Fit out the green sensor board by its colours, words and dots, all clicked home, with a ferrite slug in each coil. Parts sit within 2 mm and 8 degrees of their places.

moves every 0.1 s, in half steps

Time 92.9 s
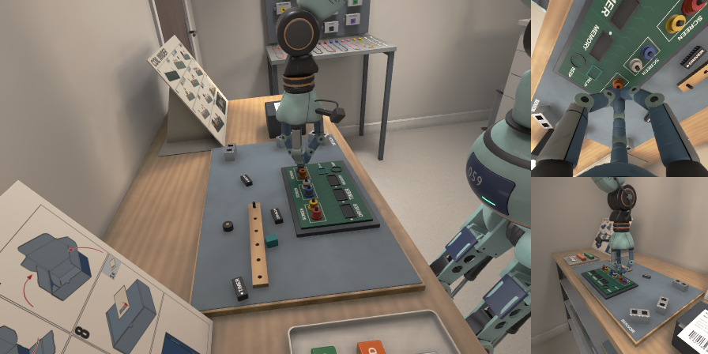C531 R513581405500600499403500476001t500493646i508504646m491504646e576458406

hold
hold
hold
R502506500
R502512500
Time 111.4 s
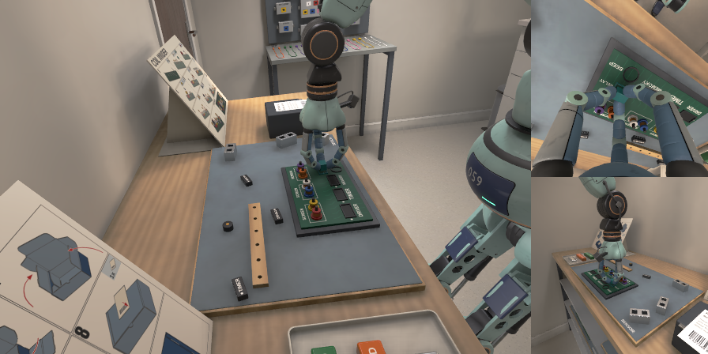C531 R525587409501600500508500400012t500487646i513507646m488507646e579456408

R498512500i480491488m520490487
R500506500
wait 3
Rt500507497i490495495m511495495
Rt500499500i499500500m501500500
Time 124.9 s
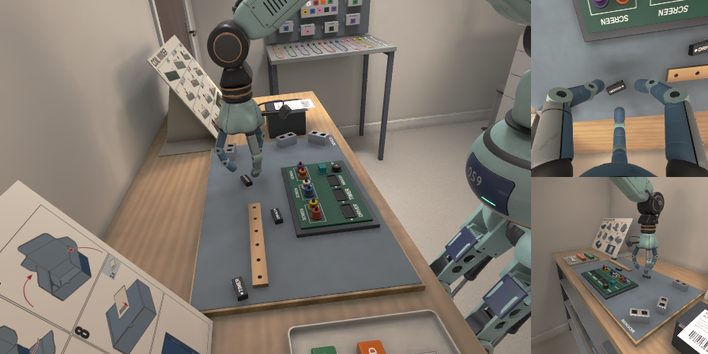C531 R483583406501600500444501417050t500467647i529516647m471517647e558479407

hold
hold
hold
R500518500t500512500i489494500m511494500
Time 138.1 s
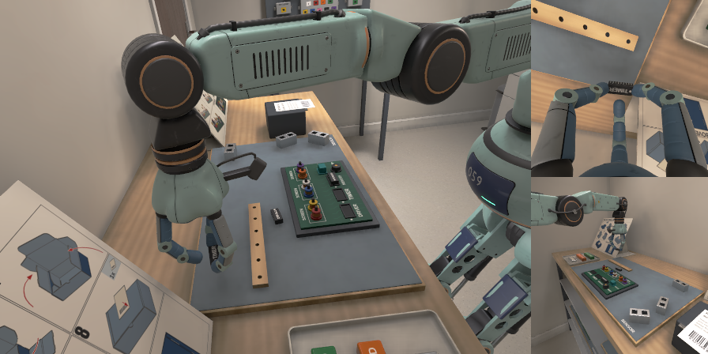C531 R473577334500600500483500401027t500475646i520517646m488506642e551526369

B504506500
B503506501
B502504501
hold
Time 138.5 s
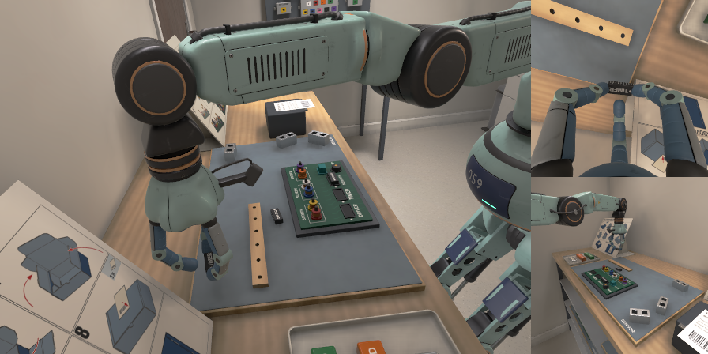C531 R472578331500600500484500401027t500475646i520517646m488506642e550526366

hold
B501501500
hold
B501502500
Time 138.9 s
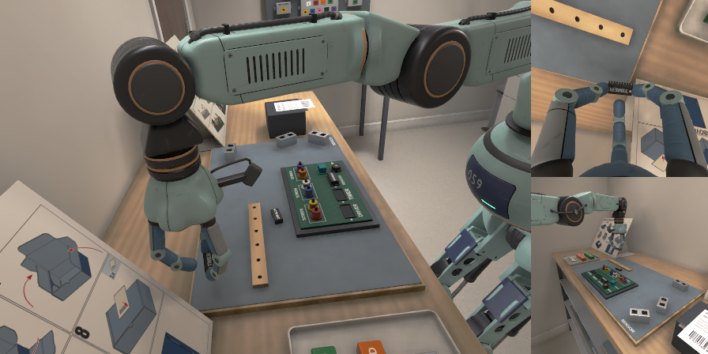C531 R471578330500600500484500401027t500475646i520517646m488506642e550526366

Ri493485495 B502503500
B502504500
B502504500
B502504500
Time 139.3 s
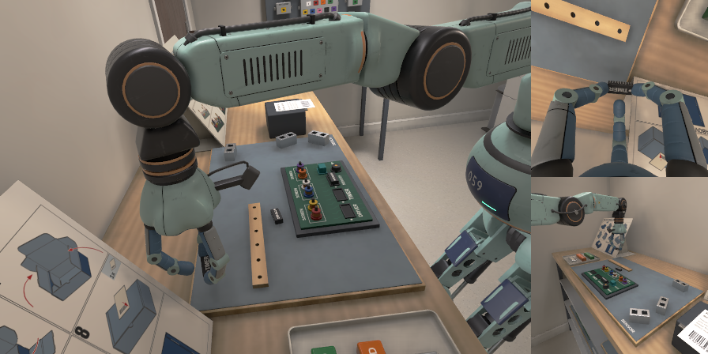C531 R470578329500600500484500401028t500474646i521516646m488506642e549526364

B503504500
B503504500
B503504500
B502504500
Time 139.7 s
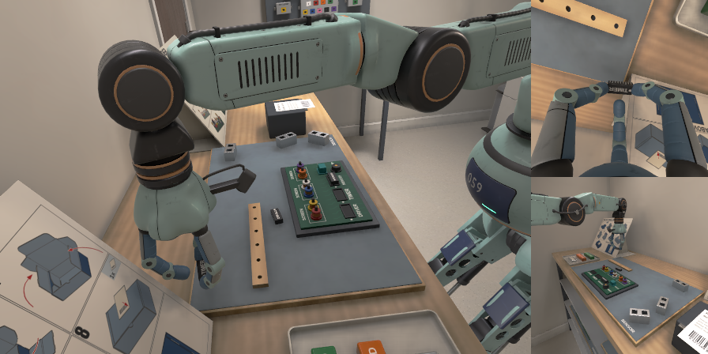C531 R469578327500600500483500401028t500474646i521515646m488506642e548526362

B502504501
B503504501
B503504500
B502504500
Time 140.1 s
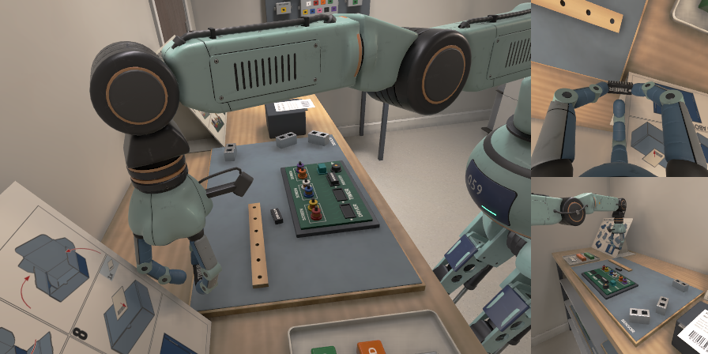C531 R468578325500600500484500401027t500474646i521515646m489506642e547526361

B502504500
hold
B501502500
B501502500
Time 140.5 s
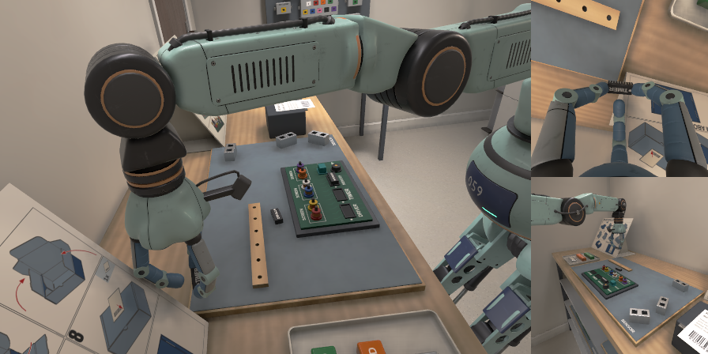C531 R468578324500600500484500401027t500474646i521515646m489506642e547526359

hold
B501501500
hold
hold
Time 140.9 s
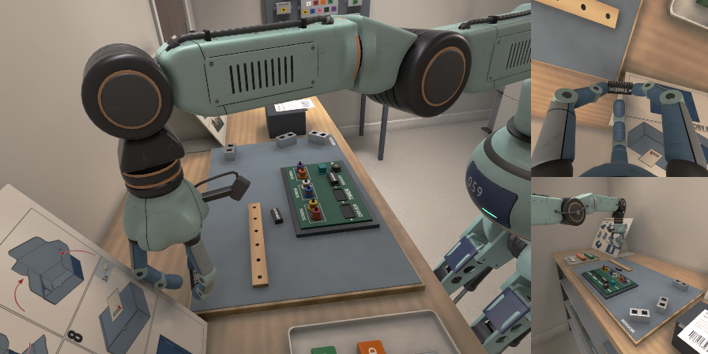C531 R468578323500600500484500401027t500474646i521515646m489506642e546526359

hold
Rt500509497i493489496
Rt500504499i497495499e500470504
Rt500499500i501500500
R500498500498500500500t500497500i502501500m497501500
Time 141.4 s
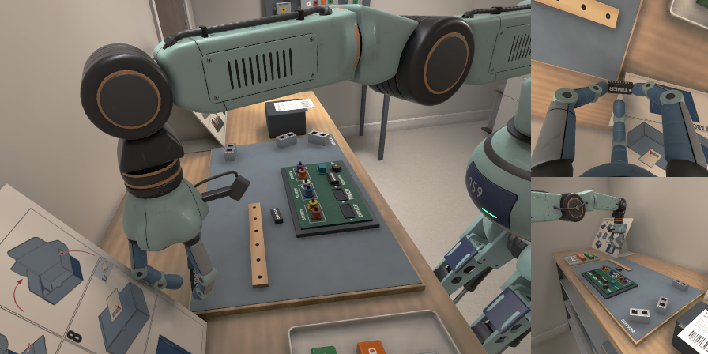C531 R468578323500600500484500401029t500473647i522516646m489506642e546522359

Rt500495500i504502500m495503501
Rt500493500i507502500m488507503
R500496500t500495500i506501500m486509504
R502492500t500498500i503499500m484510504
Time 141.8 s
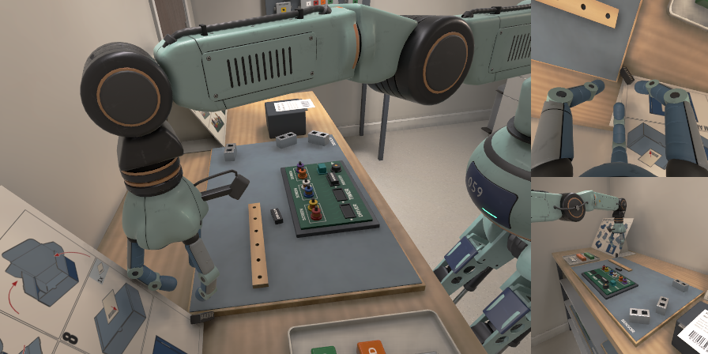C531 R468577323500600500484500401041t500467647i527518646m482509643e546522359

R502484500m486509503
R502480500m489507502
R502486500
Rm501499500
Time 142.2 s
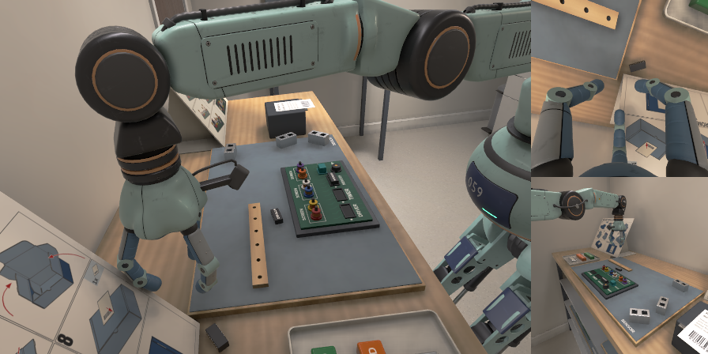C531 R468574323500600500484500401055t500466647i529517646m466520647e546521359

Rm505497500
hold
hold
hold
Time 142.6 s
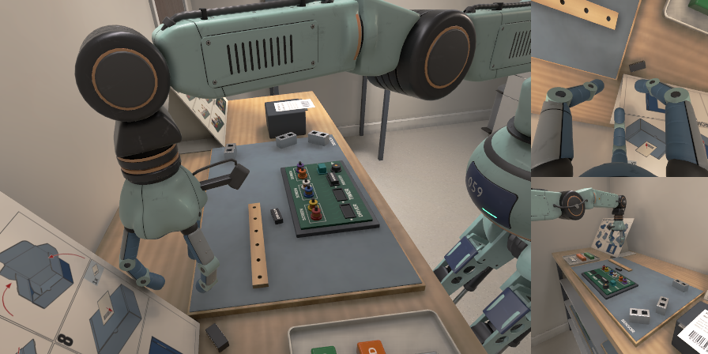C531 R468574323500600500484500401052t500466647i529517646m471517647e547521359

R502498506500508500500t500501500e503440508
R507496517500520500500e509396515
R520502532500532500500
R529518542500544500500
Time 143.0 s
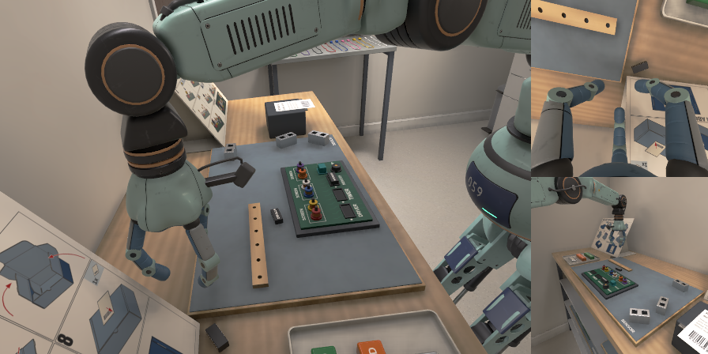C531 R470574327500600500470500405051t500467647i529517646m471517647e549503362

R527532538500550500500
R520544528500548498500
R509542515500536498500
R502530504500522500500
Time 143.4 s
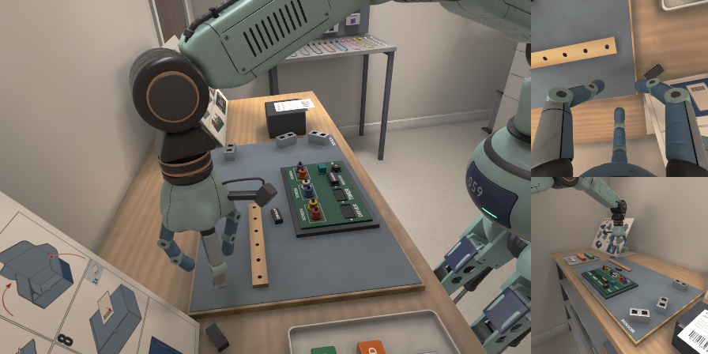C531 R474582333501600500440500420051t500467647i529517646m471517647e551494366

R502516500500512500500
hold
R500500500
hold
R500500498500502500500
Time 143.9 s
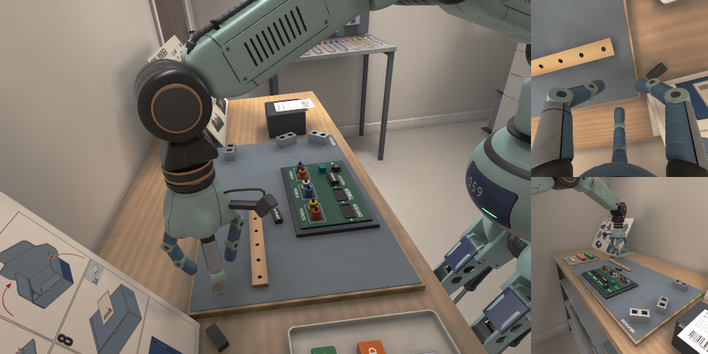C531 R474584333501600499436500423051t500467647i529517646m471517647e550495366

R505500486500506500500
R510502469500512500500
R516510447502520500500
R519516433500528500500
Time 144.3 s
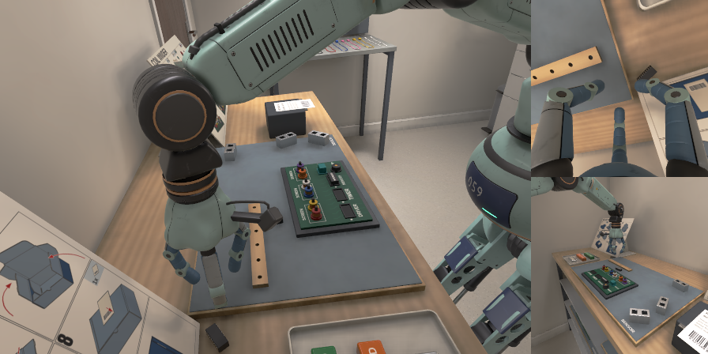C531 R477585327501600500429500430051t500467647i529517646m471517647e551496362

R517518441500524500500
R511514461500516500500
R505508482500508500500
R502502494
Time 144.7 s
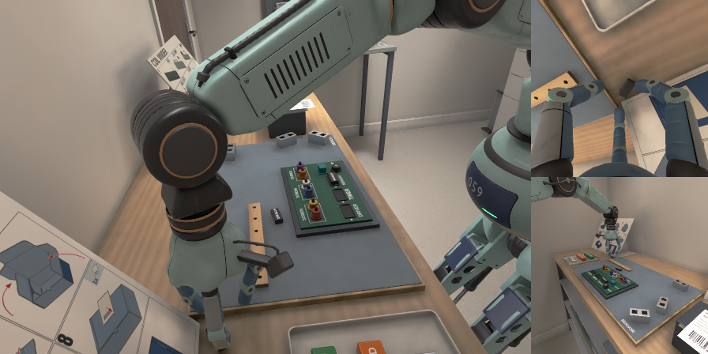C531 R479588318501600500420501440051t500467647i529517646m471517647e552501357

hold
hold
R498516500500502500500
R498534498500504500500
